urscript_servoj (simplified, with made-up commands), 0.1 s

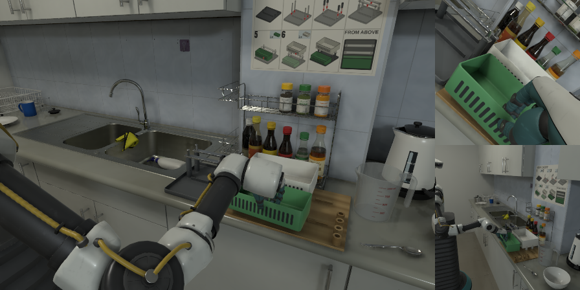R joints 7 54 95 62 -49 -10, 515 -470 933, 23 5 -97, 95 20 24, 0, tips 17 41 123, 21 54 126, 6 51 124, -12 47 121, -28 49 110. Torso joints 379. Base. Camera -109 -661 1376, 82 43 -38, 46 -89 -1
servoj([0.1206, 0.9388, 1.6633, 1.0784, -0.8508, -0.1684])
rq_move(255)
set_thumb([0.017, 0.041, 0.123])
set_index([0.021, 0.054, 0.126])
set_middle([0.006, 0.051, 0.124])
set_ring([-0.012, 0.047, 0.121])
set_little([-0.028, 0.049, 0.110])
set_torso([0.379])
set_base([0.000, 0.000, 0.0000])

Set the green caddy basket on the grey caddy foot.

servoj([0.0797, 0.9886, 1.7479, 1.0610, -0.8209, -0.0798])
rq_move(254)
set_thumb([0.021, 0.073, 0.105])
set_index([0.019, 0.029, 0.114])
set_middle([0.005, 0.042, 0.119])
set_ring([-0.011, 0.043, 0.119])
set_little([-0.028, 0.050, 0.110])
